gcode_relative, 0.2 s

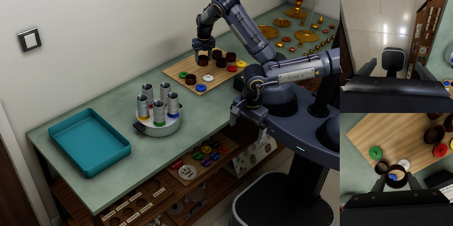R 24 -648 943, -1 0 -100, -89 45 0, 58. L 445 -33 1129, 0 0 -100, 0 -100 0, 110. Base. Camera 1230 483 2011, -49 -57 -66, -75 66 -2

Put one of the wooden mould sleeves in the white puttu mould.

T1 G91 G1 X42.8 Y10.3 Z15.1 A0.0 B-0.4 C1.9 S48.1
